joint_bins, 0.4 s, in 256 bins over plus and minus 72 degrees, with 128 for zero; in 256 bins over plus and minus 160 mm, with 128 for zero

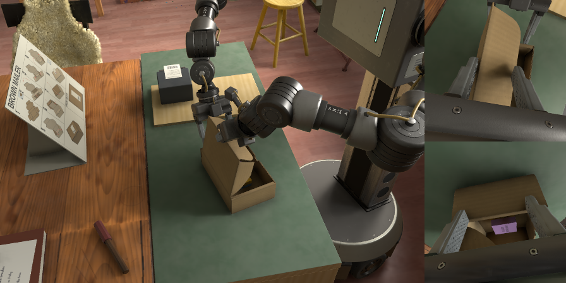R joints 86 18 -104 82 -49 10 66, 555 -29 831, 1 47 -88, -100 -1 -2, 80. L joints 81 32 -76 88 -63 12 54, 576 88 945, 6 -65 -76, -100 1 -10, 47. Torso joints 687. Base. Camera 922 802 1670, -28 -67 -69, -91 42 -4

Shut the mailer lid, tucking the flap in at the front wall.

128 128 128 128 128 128 128 186 116 138 130 156 141 103 127 83 128 128 128 128
